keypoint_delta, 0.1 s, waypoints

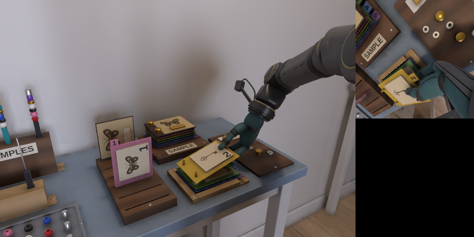R 102 330 563, -84 27 -47, 22 96 15, 3, tips 13 32 104, 17 47 105, 3 47 105. Base. Camera 399, -1 40 92, 100 2 0

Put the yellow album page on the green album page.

R500507500501504501499496499t501512496i500493497m500497499 B500499500
